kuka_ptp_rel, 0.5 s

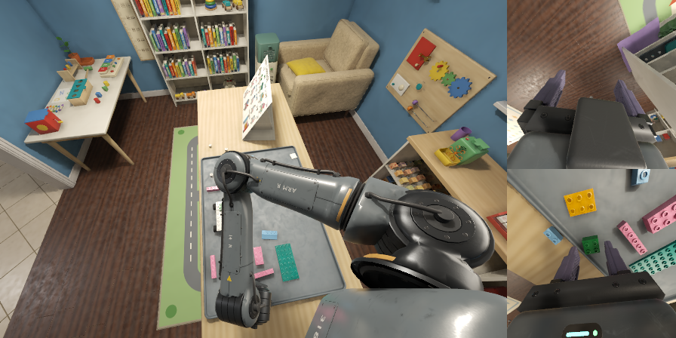R joints 74 1 -126 121 -66 -32 11, 176 -34 54, 0 0 -100, 29 -96 0, 47. L joints -12 109 -51 105 -25 5 101, 207 611 98, 0 0 -100, 0 -100 0, 94. Torso joints 563. Base. Head -55 58. Camera 200 -57 832, 31 -44 -85, -82 -58 0

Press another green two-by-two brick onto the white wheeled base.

R: PTP_REL {A1 -2.26, A2 0.13, A3 -1.77, A4 -3.36, A5 2.50, A6 -1.32, A7 -3.52}
R: GRIP(7.3)
